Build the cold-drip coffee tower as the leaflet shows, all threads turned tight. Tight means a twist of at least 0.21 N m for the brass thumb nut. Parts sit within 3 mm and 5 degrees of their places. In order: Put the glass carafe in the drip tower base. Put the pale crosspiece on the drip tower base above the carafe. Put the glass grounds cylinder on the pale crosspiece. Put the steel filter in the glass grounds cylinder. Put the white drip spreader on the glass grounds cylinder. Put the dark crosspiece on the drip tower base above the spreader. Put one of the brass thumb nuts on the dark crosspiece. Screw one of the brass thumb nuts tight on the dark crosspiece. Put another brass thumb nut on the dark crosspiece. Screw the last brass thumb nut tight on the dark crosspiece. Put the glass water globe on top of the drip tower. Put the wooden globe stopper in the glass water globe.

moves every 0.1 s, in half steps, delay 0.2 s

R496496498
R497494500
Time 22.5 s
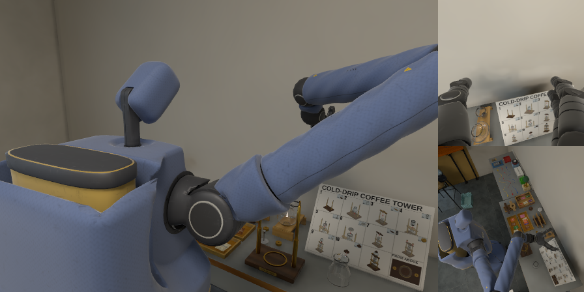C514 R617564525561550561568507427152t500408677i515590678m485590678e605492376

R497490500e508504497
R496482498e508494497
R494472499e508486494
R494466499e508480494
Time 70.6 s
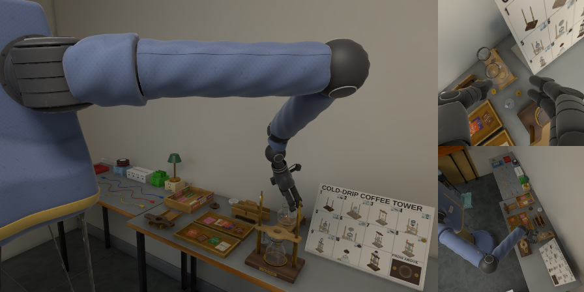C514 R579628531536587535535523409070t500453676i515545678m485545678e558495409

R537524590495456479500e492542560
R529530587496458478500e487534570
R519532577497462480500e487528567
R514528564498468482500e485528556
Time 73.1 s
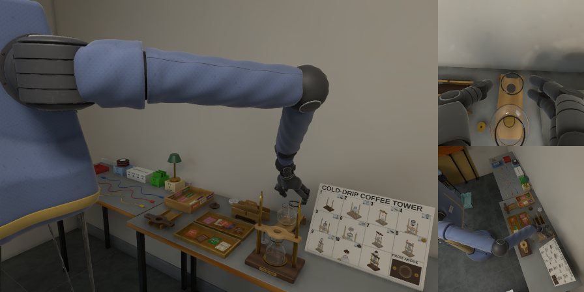C514 R593646567534580550582501443070t500453676i515545678m485545678e551510438

R500538507
R501528506
R499518504
R499510502
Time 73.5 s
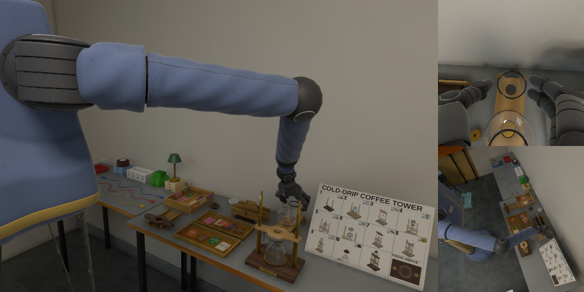C514 R595655569533580550583501444070t500453676i515545678m485545678e549517442

R497504500
hold
R497496500
Rt500504500i500496500m500496500
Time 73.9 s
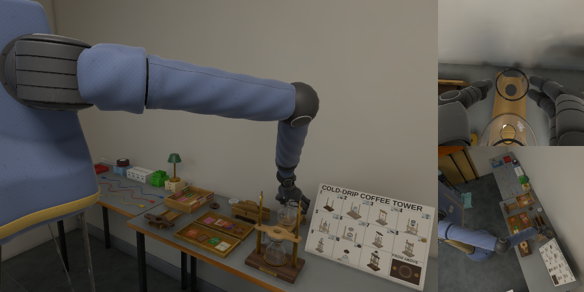C514 R595658570534580550583500444070t500453676i515545678m485545678e549518443

Rt500505500i500495500m500495500
Rt500505500i500495500m500495500
Rt500505500i500495500m500495500
Rt500505500i500495500m500495500
Rt500505500i500495500m500495500
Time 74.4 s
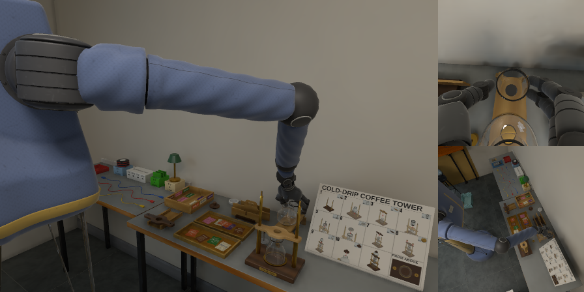C514 R595658570534579550583500444061t500458677i515541678m485541678e549518443

Rt500505500i500494500m500501500
Rt500501500i500494500m500502500
Rt500502500i500498500m500498500
Rt500508498i500494498m500492499
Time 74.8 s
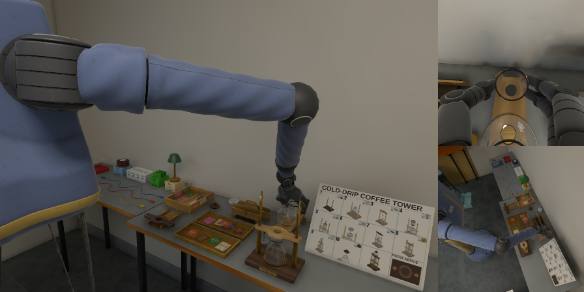C514 R595658570534579550583500444053t500462677i515536679m485538678e549518443

Rt500514496i500490497m500488498
Rt500516496i500488497m500489498
Ri500488497m500488497
hold
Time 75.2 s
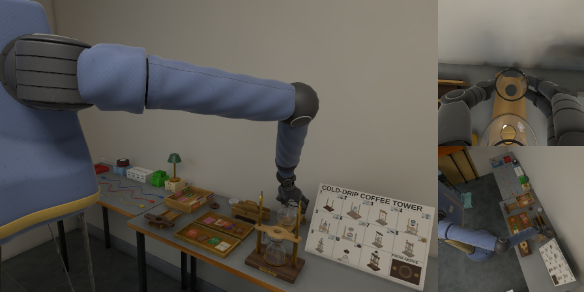C514 R595658570534579550583500444050t500463676i515535678m485536678e549518443

hold
Rm500489498
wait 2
R498480499
R498460499
R497436498
R493418495
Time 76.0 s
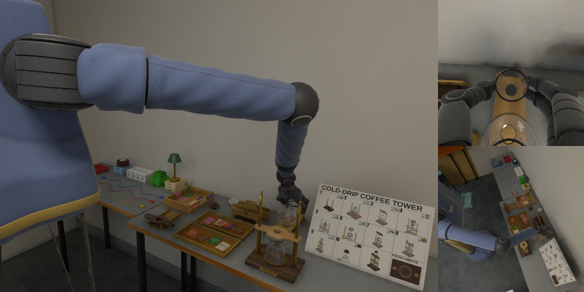C514 R595655570534579550583500444049t500464676i515535678m485536678e550516441

R495404487500502500500
R493396478
R490400469500502500500
R486412458499504502500
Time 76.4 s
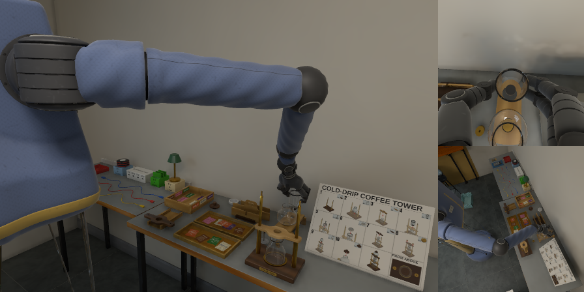C514 R595637567534579551582500443049t500464676i515535678m485536678e553502434

R477422442
R467430430499502502500
R459440419e516480408
R455446414500502500500e515494400
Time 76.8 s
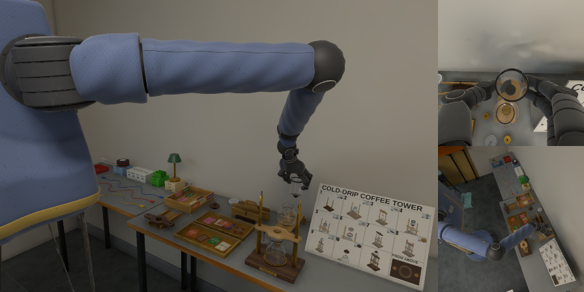C514 R591619557535579550581501441049t500464676i515535678m485536678e556490418

R455454412
R453456410497502500500
R450460411
R450462411499502502500e498484413
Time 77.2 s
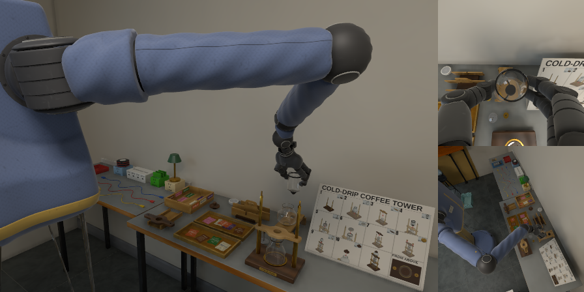C514 R582608537536579550580501440049t500464676i515535678m485536678e559486397

R452468409e495486411
R450474405499502502500e493498407
R448484404e493532399
R447492406499502502500
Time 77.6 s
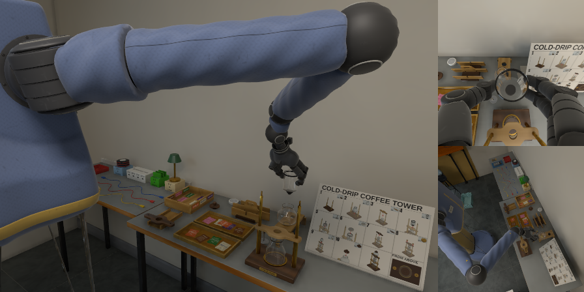C514 R571600517537579549579501439049t500464676i515535678m485536678e558483376

R447508406499502502500
R446524410499502502500
R447542419499504502500
R453556428e486536441
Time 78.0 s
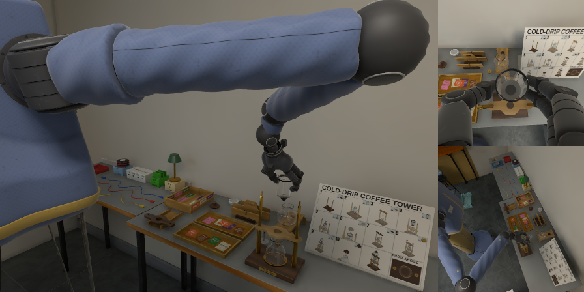C514 R560601496537580548578501438049t500464676i515535678m485536678e555490355

R462562443500502500500e488532455
R469560458e494538464
R476550471e493542468
R483538483499500502500e493542475
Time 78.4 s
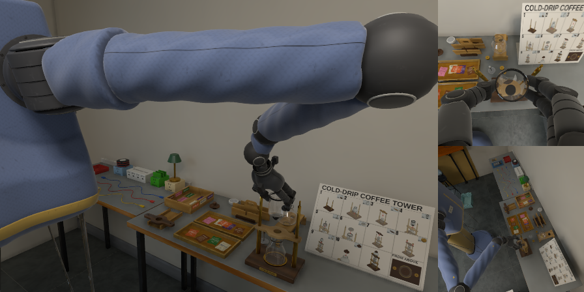C514 R551613482538580547577502436049t500464676i515535678m485536678e552497346

R488524489e495532479
R490514493
R493510495
R495506497
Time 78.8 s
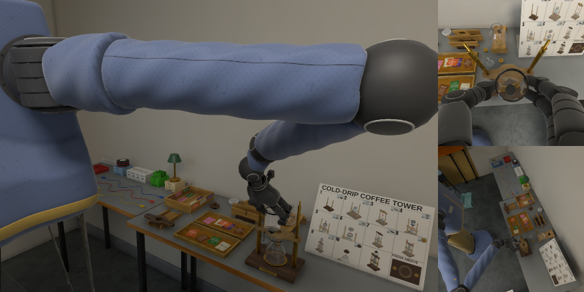C514 R548622478537580547577502436049t500464676i515535678m485536678e551503343

R494502498
R496500499
R496498499501502498500
hold
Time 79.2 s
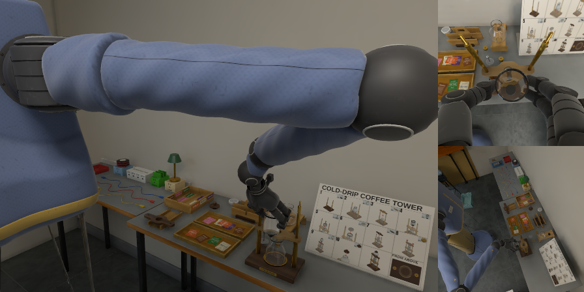C514 R547624477537580547577502436049t500464676i515535678m485536678e551504343

R497496500500500500500
hold
hold
hold
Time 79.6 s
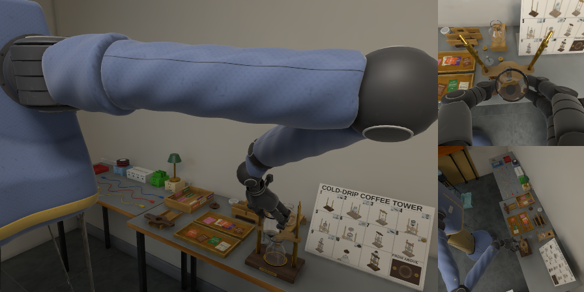C514 R548624477538580547576502436049t500464676i515535678m485536678e551504343

hold
R504498515
R512498531
R524498546
R531500556500500497500e518494554
R528500554
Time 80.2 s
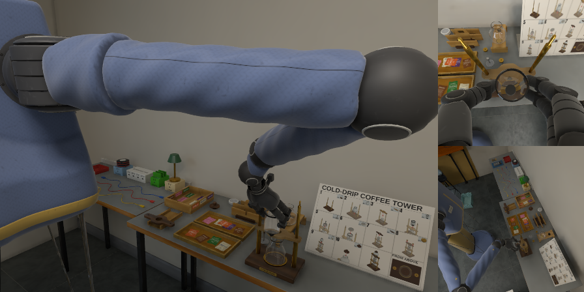C514 R551624483537580547577502436049t500464676i515535678m485536678e553504349

R520500544
R511502525
R506502512
R499502504
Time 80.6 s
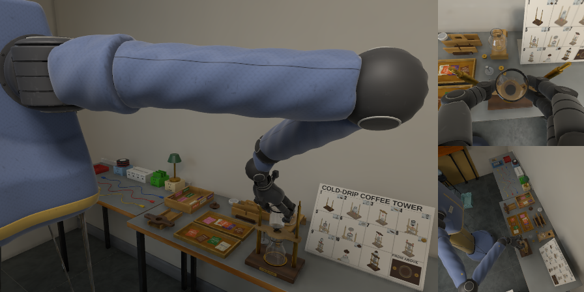C514 R556625493538580547577501436049t500464676i515535678m485536678e556504359

R496502502
hold
R497498500
hold
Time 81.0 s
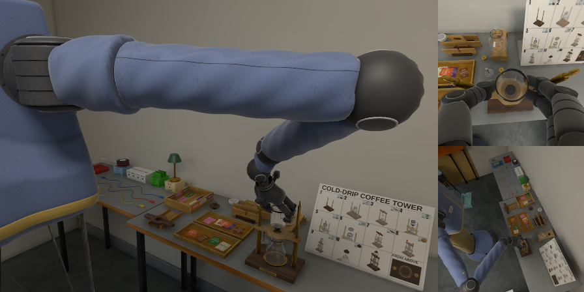C514 R557627494538580547577501436049t500464676i515535678m485536678e556504361

hold
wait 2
R497496500500500497500
R497498500
R497500500
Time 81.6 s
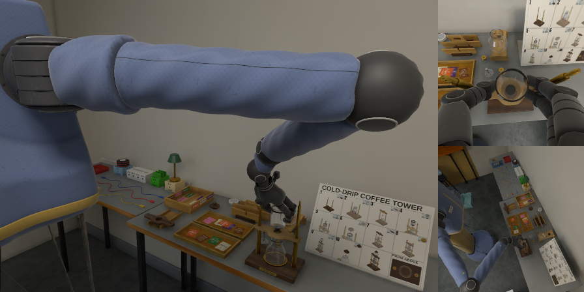C514 R557627494539579547577500436049t500464676i515535678m485536678e556504361

R497500500
R496500499
R496500499
R497500500
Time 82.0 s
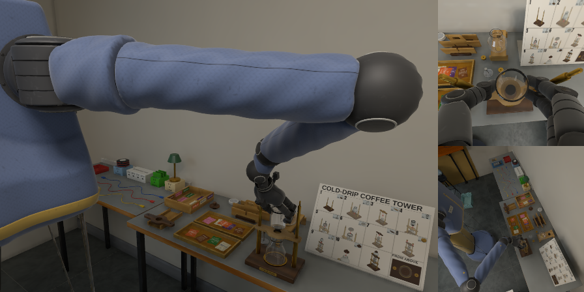C514 R557628494539579547577500436049t500464676i515535678m485536678e556505361

R497504500
R497506500
R497506500
R497508500
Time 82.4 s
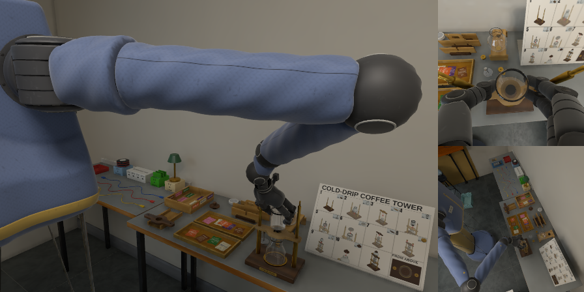C514 R557629494539579547577500436049t500464676i515535678m485536678e557506361

R496508499
R496508499
R496504499
R497502500
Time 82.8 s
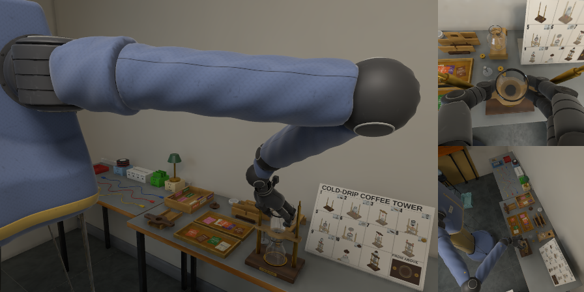C514 R557632494539579547577500436049t500464676i515535678m485536678e557507362

R497502500
hold
R497498500
hold
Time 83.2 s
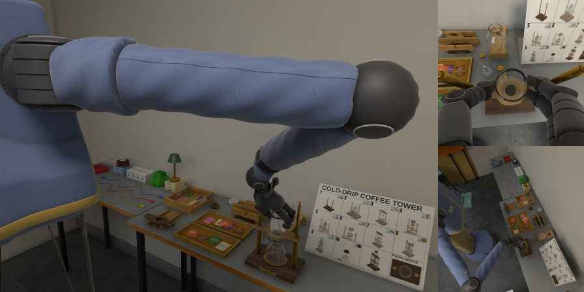C514 R557633494539579547577500436049t500464676i515535678m485536678e557508362

hold
R497498500t500511497i500491498m500491498
Rt500504499i500497499m500497499
Rt500499500i500501500m500501500
Rt500498500i500502500m500502500
Rt500497500i500503500m500503500
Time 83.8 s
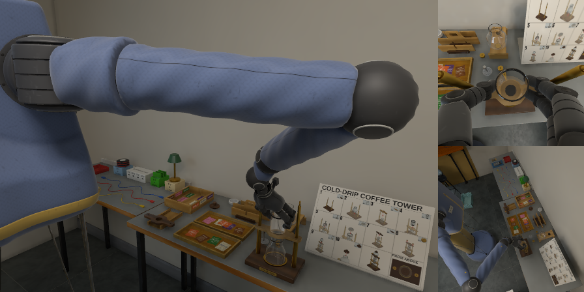C514 R557633494539579547577500436051t500463676i515536678m485537678e557508362

Rt500497500i500503500m500504500
Rt500497500i500503500m500503500
Ri500503500m500501500
hold
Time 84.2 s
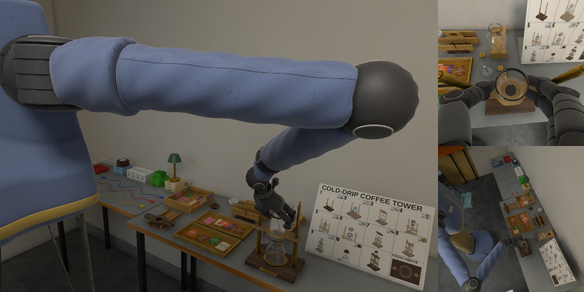C514 R557633494539579547577500436057t500460676i515539678m485540678e557508362

hold
R493498495t500495500i500504500m500504500
R490498490i500505500m500505500
R486496488
R485494487
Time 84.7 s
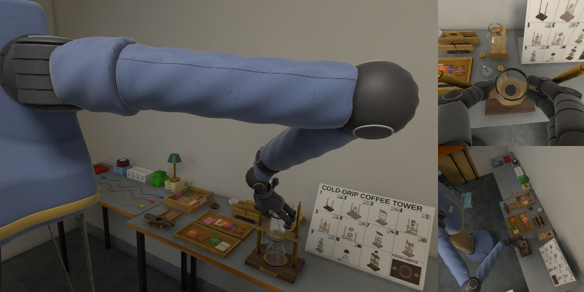C514 R557633493539579547577500436064t500456676i515542678m485542678e556508361

R478492479e496494482
R472488470t500504500i500496500m500496500
R468484465t500512500i500488500m500488500
R473478466i500488500
